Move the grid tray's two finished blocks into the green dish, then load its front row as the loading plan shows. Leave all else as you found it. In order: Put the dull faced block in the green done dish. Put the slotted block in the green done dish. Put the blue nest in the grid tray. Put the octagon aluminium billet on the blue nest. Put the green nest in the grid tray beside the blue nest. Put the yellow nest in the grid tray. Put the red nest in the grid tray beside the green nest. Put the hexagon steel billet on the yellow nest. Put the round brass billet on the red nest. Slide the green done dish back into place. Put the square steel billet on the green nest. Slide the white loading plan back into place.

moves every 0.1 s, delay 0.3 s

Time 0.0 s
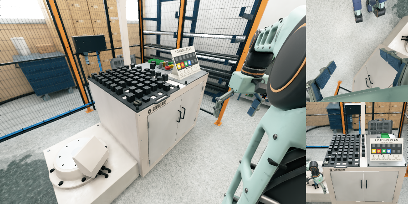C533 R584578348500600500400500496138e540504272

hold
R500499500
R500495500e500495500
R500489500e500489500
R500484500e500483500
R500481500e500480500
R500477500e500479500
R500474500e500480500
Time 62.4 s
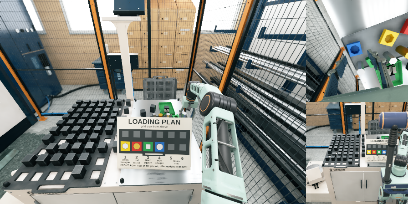C533 R565648430501599514400500506072e555558335

R500524500
R500518500500500500500
R500513500
R500506500
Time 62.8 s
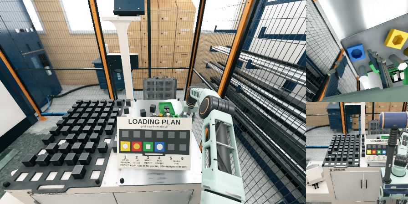C533 R566658430501599514400500508072e556563336

hold
hold
R500500500500500500473
hold
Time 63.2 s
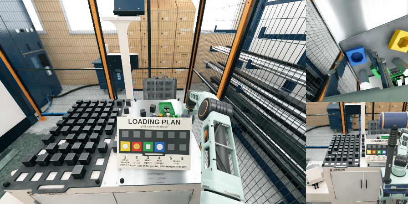C533 R566663430501599514400500508072e556566337

hold
hold
hold
hold
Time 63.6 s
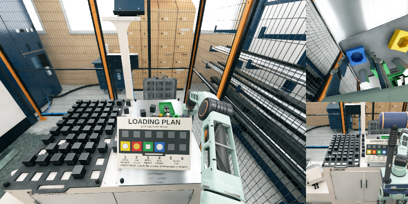C533 R566663430501599514400500508055e556566337

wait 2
R500494500
R498487500
R492477499
R482471497
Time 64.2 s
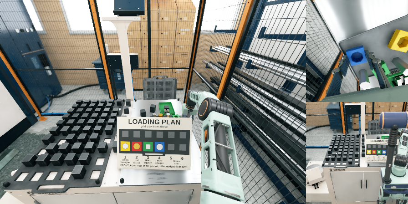C533 R566663430501599514400500508054e556566337

R468470495
R457473493e484476494
R451478492
R450483492
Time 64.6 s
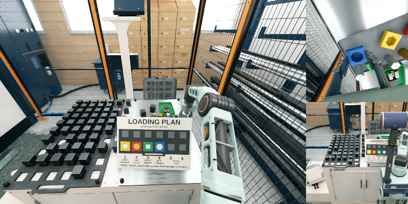C533 R560653429502599515400500508054e554559335

R448486492499499500500
R447488491
R447489491
R448490491500499501500
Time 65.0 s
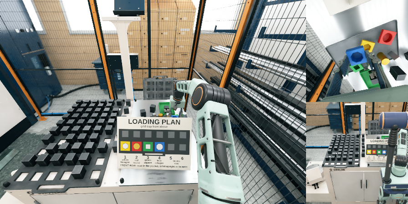C533 R539644426502599514400501508054e545549332

R448492492
R447493492500499500500
R446493491
R447493490500499500500
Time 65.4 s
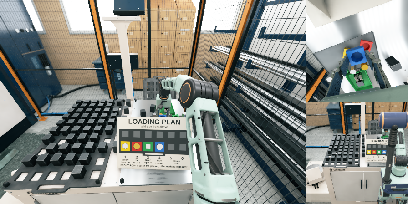C533 R515639422501599514400500506054e534544331

R447493489
R448494488500499501500
R448494487e478503497
R448494485500499500500e477504497
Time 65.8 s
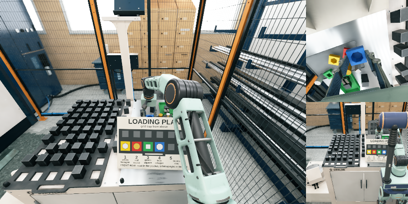C533 R492636418502599514400501505054e522543330

R450493483500499500500
R449493480
R451493479500499500500
R451494478
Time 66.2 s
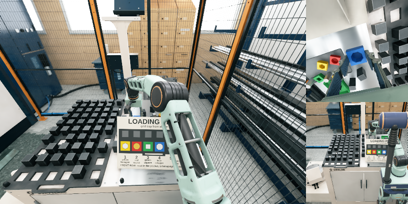C533 R468633412501599514400500504054e511544328

R452494476500499500500
R453494473
R455493471500499501500
R456493469500499501500
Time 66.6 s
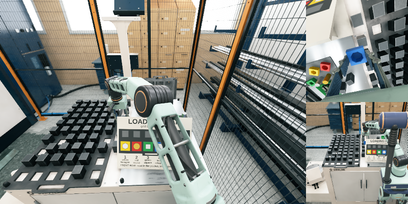C533 R446630403501599514400501503054e499545325

R457493467500499500500
R459494464
R460495462500499500500
R463494462
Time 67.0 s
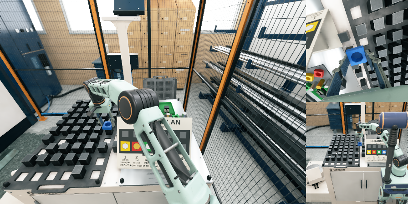C533 R427628390500599514400500502054e489546319

R464495460500499500500
R465497458
R465502458
R465506459499499501500
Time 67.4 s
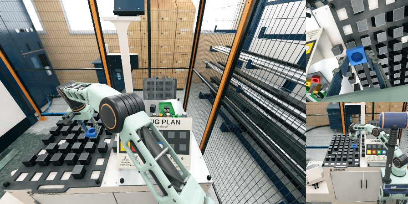C533 R409625373501599515400501501054e480545312

R466513460
R468519462500499500500
R472529466
R476537471e483519492
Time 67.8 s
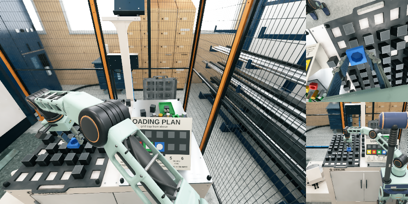C533 R394627355500599514400501499054e471547304

R482543479e487521496
R487547485500499501500e488521498
R492545490e490520500
R496538495
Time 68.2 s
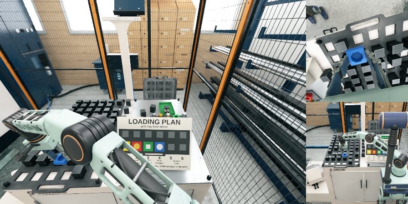C533 R382641341501599515400501499054e462555298

R499528498
R500517500
R500506500
hold
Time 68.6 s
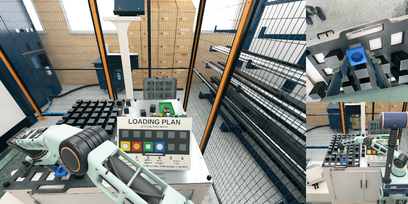C533 R379659337501599514400501498054e457564298

hold
hold
R500500500
R501501499500501500500
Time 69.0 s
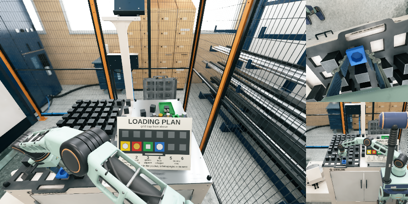C533 R379662337500599515400501498054e457566298

R501502498
R501503499
R500504500
R500505500
R500505500
R500504500
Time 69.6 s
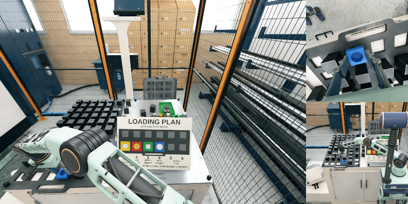C533 R379663337500599515400501499054e457566298

R500504500
R500504500
R500505500
R500505500
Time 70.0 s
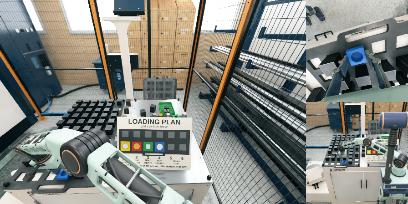C533 R379665337500599515400501499054e456567298

R501505500
hold
hold
R499501500500500500500
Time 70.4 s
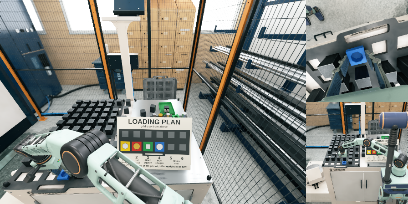C533 R378667337500599515400500499054e456568298

hold
hold
hold
R500500500
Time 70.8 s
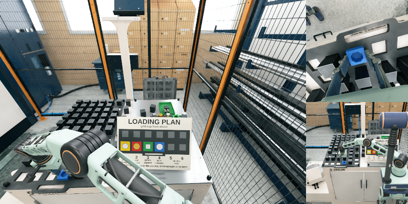C533 R379667337500599515400500499054e456567298

hold
hold
hold
R500500500500500500511
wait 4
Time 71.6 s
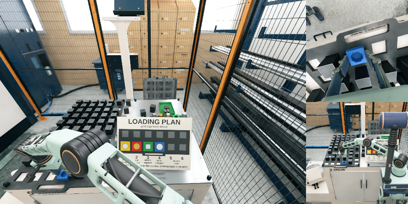C533 R379667337500599515400500499054e456567298

R500497500
R501492500
R502481502
R505472506
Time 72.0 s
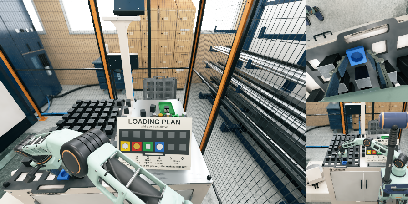C533 R379667337500599515400500499065e456567298

R512467515500501499500
R520468526501502499487
R526475535501503499500
R530482539502504499500
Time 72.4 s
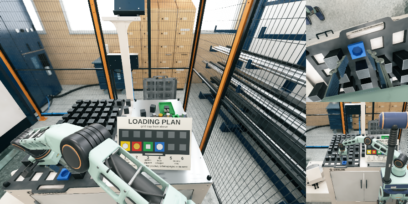C533 R380657339500599515400500499065e458562298

R532488541502505499500
R532491541502505498500
R532494542503505498500
R532496542503505498500
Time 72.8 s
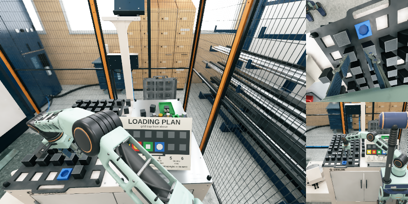C533 R392647354501598517400501504053e465554303

R533498542503506499500
R533499542503506499500
R534500542504506498500
R534500541504506498500
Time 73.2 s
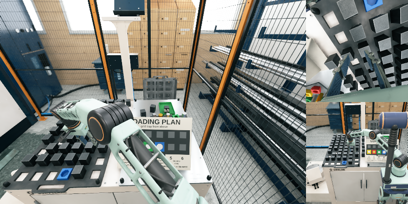C533 R407644372505598521401503512052e472552309

R535500539504506498500
R537499538504507498500
R539499537504507498500
R541499535504507499500e516500513
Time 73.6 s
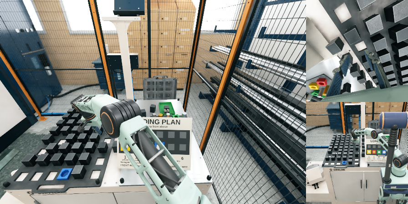C533 R422644390510596525402504521053e477553315

R540499533504507499500e517500512
R542498531504507498500e515501511
R543499530504507498500
R544498529505507498500
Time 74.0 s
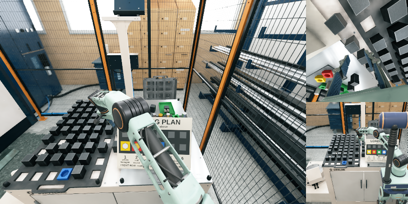C533 R440644406515595529405505532052e483554321

R546498527505508498500
R547497525504508498500
R548497524504507498500
R549497523504507498500
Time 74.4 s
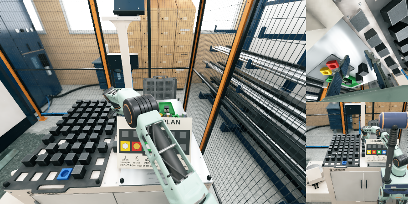C533 R459643419521592533410505543052e489555325

R548497520504507498500
R549497519504507498500
R550497518504507498500
R551496517504506499500
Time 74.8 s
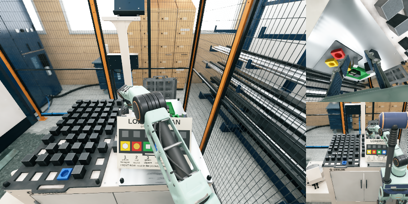C533 R480642429527590535415505553052e496554328

R550496515503506499500
R552496514503506498500
R551498514503506498500
R551498514504506498500
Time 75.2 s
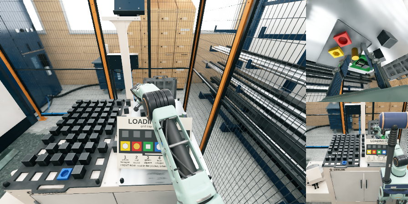C533 R503640437532587537421503561052e504553331

R551498514504505499500e522502507
R551499513503505499500e524505508
R551499514502505499500
R551501514502504499500
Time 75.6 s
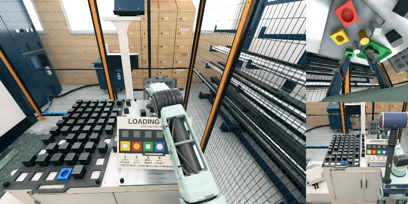C533 R525639443538584538427502568052e511553334

R551504514503504499500
R549506513503503499500
R541510511501502499500
R531513509
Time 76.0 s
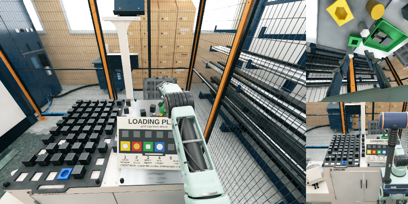C533 R548639449542583538432501573052e522557337

R518513505
R507510502
R501504501
hold
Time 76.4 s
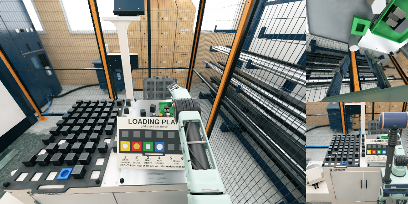C533 R565644453543582537434500575052e531566341

hold
R500501500
R501503500
R502508499
R502515499
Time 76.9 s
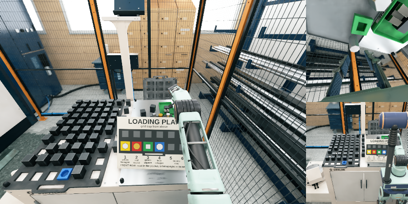C533 R565646453543582538434500575052e531568342

R501521499500501500500
R500521500
R500517500
R500512500
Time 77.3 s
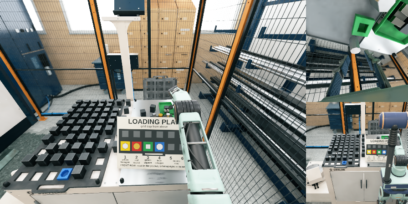C533 R566650453543582538434500575052e532570342

R500509500
R500505500
hold
hold
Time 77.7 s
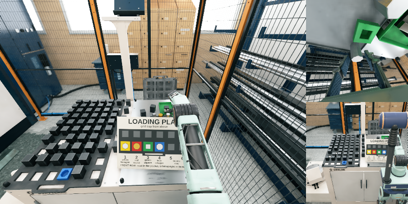C533 R566657453544582538435500576052e531574343

R500500500500500500473
hold
hold
hold
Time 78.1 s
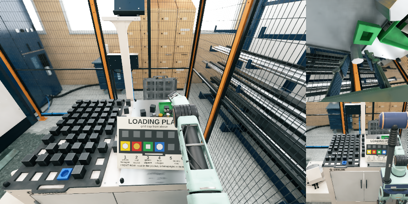C533 R566659453544582538435500576053e531575343

hold
hold
hold
hold
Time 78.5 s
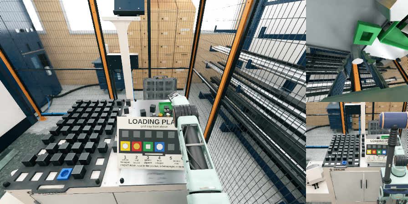C533 R566659453544582538435500576034e531575343

R500494500
R499487500
R497474500
R492465499
R483458499500498500500
R474457498500497500500
R465461498500497500500
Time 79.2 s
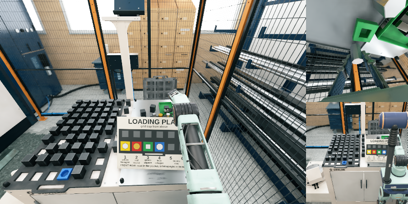C533 R566653453544582538435500576034e531572342

R457467497500497500500
R453475498500496500500
R451479497500495500500
R449484497500495500500
